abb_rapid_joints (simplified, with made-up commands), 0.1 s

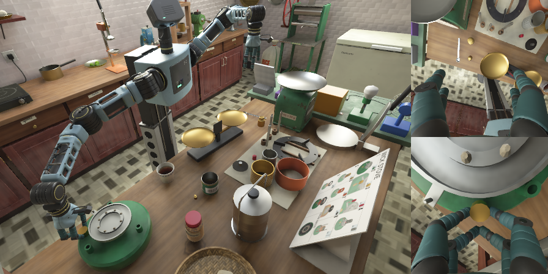R joints 109 126 -113 59 85 -77 -7, 46 -755 78, 0 0 -100, 54 -84 0, 25, tips 18 -20 130, 19 21 131, -19 5 126, -19 -5 126. L joints 140 41 -115 97 -53 97 -41, 435 183 418, 0 0 -100, 0 -100 0, 112, tips 19 66 131, 19 -66 131, -19 -66 131, -19 66 131. Torso joints 756. Base. Camera 676 -944 815, -34 72 -61, 92 39 -5
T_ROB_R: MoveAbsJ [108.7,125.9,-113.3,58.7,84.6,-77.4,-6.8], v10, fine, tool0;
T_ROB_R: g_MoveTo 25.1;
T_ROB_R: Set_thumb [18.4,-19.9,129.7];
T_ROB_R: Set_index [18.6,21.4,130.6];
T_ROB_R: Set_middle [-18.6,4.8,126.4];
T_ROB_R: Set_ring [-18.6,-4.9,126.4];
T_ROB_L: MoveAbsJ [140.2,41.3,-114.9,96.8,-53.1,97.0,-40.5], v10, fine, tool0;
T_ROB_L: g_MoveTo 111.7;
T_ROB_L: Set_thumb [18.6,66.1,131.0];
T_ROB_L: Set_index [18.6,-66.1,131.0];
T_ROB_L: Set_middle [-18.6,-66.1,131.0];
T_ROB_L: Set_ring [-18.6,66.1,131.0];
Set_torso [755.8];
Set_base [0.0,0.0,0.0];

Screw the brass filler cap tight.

T_ROB_R: MoveAbsJ [108.6,126.3,-113.1,59.5,84.4,-77.5,1.1], v40, fine, tool0;
T_ROB_R: g_MoveTo 10.3;
T_ROB_R: Set_thumb [18.8,6.2,117.7];
T_ROB_R: Set_index [18.6,-19.6,106.6];
T_ROB_R: Set_middle [-18.6,-20.2,108.4];
T_ROB_R: Set_ring [-18.6,20.1,108.3];
Set_base [-0.1,-0.1,0.0];
